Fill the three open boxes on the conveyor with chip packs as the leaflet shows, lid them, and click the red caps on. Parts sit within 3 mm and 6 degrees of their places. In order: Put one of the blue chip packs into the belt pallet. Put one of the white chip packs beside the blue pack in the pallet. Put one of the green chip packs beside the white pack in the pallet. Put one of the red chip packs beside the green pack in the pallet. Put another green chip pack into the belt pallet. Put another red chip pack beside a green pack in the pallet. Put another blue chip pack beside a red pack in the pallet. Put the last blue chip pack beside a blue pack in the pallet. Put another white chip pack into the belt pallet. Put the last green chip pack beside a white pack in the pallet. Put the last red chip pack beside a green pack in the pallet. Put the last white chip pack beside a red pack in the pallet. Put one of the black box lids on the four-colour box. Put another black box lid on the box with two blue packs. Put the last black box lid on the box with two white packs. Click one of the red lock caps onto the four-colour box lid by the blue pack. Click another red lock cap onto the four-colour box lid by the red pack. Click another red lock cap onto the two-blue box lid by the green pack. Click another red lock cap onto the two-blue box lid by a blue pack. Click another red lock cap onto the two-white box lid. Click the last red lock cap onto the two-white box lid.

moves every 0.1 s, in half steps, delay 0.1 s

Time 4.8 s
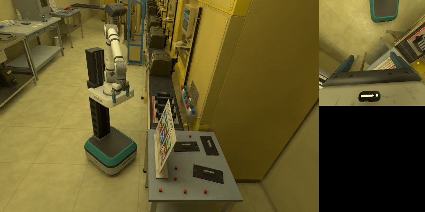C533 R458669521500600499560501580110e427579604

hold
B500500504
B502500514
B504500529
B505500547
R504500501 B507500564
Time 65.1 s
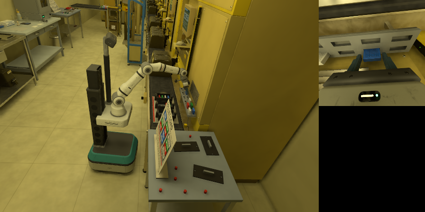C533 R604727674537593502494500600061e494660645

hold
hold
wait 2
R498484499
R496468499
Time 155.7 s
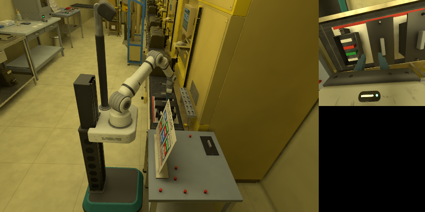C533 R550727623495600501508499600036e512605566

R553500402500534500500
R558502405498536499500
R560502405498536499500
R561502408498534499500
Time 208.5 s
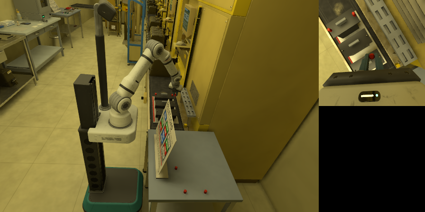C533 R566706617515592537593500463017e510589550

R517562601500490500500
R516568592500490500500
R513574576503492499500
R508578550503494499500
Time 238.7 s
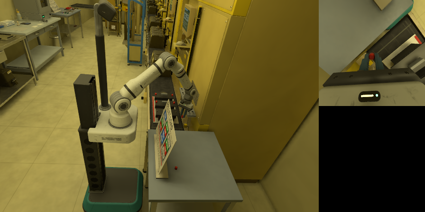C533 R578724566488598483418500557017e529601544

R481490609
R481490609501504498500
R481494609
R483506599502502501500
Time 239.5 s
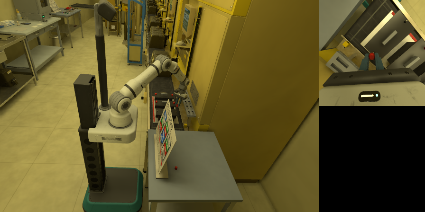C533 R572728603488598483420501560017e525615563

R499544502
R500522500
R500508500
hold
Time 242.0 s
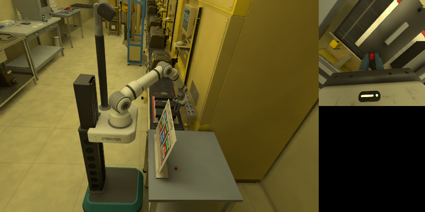C533 R572744604488598483420500560017e528625565

hold
hold
hold
R500500500500500500500
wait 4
R500500500500500500521
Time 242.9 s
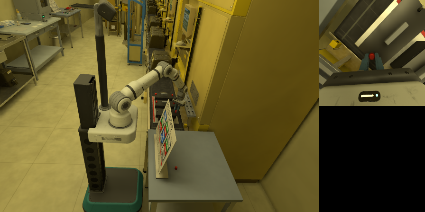C533 R572744604487598483420500560017e528625565

hold
hold
hold
hold
hold
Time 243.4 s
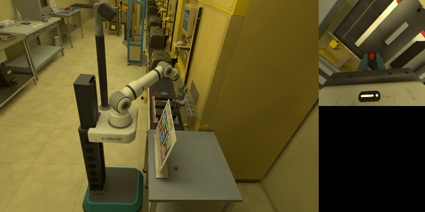C533 R572744604487598483420500560031e528625565

hold
hold
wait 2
R499480502
R500460500
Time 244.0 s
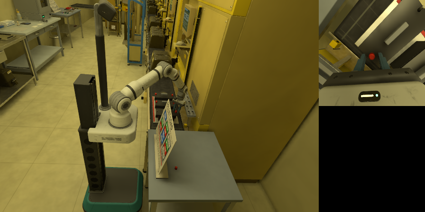C533 R572743604488598483420500560038e528624565

R499434491500502500500
R499424476500504500500
R498434450497508501500
R494456422497512503500
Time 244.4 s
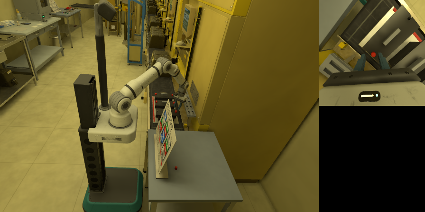C533 R572730601488598484421500561038e526616562

R493480403497516503500
R492494394497518503500
R491502389497518503500
R492502388497518503500
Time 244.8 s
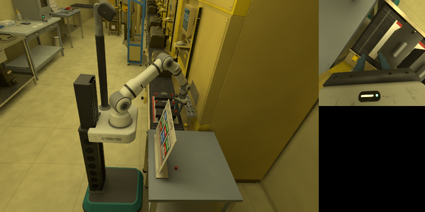C533 R570727578483597483430500571038e527603549

R492500388496518505500
R491500389496518505500
R491502389497518503500
R491502389497518503500
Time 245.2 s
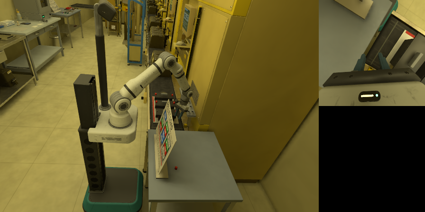C533 R569728555478596484440500580038e530598537

R491500389496518505500
R491502389496518505500
R491502389497520503500
R491502389497520503500
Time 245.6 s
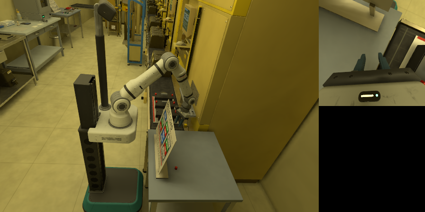C533 R567728532474595485451500587038e533595524

R491502389499518504500
R493502392498518506500
R491500391498518506500
R491500391496518505500
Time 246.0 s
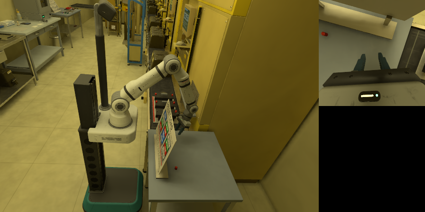C533 R566728509469594489463499593038e535594510

R493502390497518503500
R493502390499518504500
R493502390499518504500
R493502390498518506500
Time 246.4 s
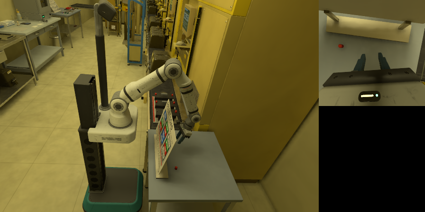C533 R564729486465593492476499597038e536595495

R493502392498518506500
R493504392499516504500
R492506394499516504500
R493516403499516504500
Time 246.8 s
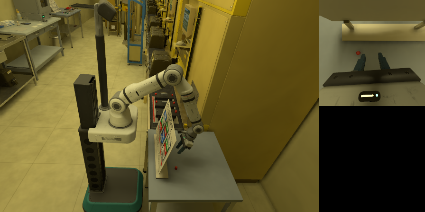C533 R563730464461592496488499599038e536598480

R496538428499512504500
R497556454497508501500
R498556478
R498542493
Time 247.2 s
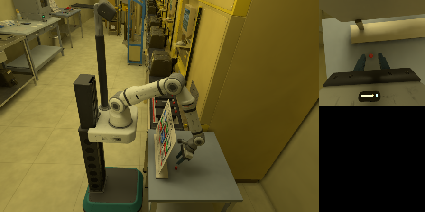C533 R562739452459591498495500600038e540607471

R500522500500500500500
hold
R500500500
hold
R500502500
R503512499
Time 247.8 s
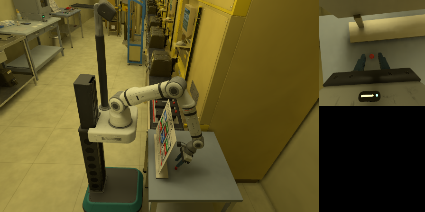C533 R562742452459591498495500600038e541609470

R503524497498500499500
R503538497
R501546498
R500540500
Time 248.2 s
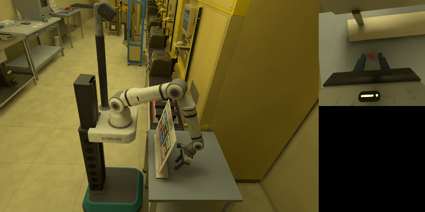C533 R563748452459591498495500600038e544614469

R500528500
R500512500
hold
hold
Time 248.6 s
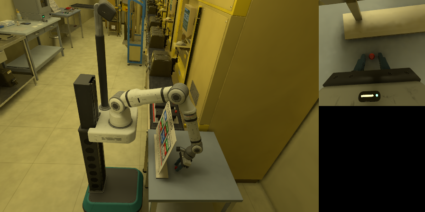C533 R563753452459591498495500600038e545617469

R500500500500498500470
hold
R500500500500500500500
R500500500
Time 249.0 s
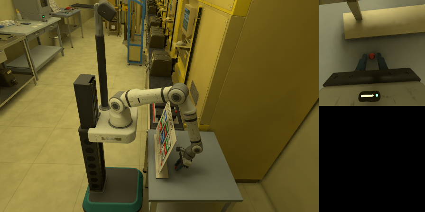C533 R563753452459591497494500600022e545617469

hold
hold
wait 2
R500482500
R499460502
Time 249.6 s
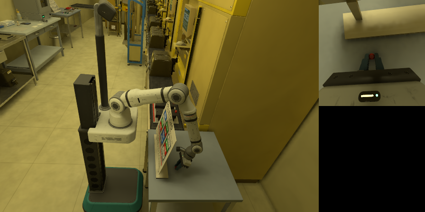C533 R563753452459591497494500600017e545617469

R498432510500504500500
R495420524499508502500
R493428551500516504500
R489450579500524504500
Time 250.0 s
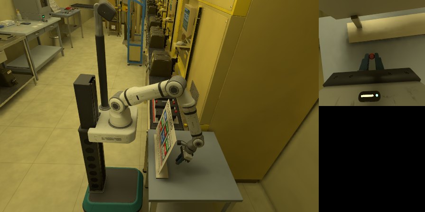C533 R562738457459591499500501600017e540605473

R487470600500530506500
R485482610502534507500
R486488615502536507500
R485490616502536505500
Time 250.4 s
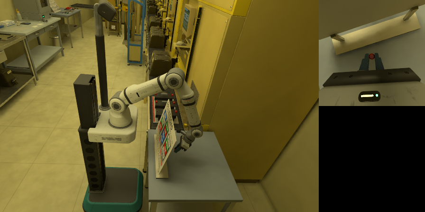C533 R559733479456589509522501597017e539600483

R485490616502536505500
R486490615504536506500
R486490615505534504500
R486492615505530504500
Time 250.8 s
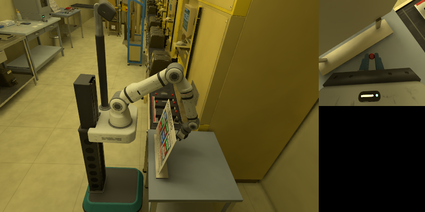C533 R556731502457588521545501589017e538597494

R482492613503524503500
R482492613503520503500
R480492612503516503500
R478492612503514503500
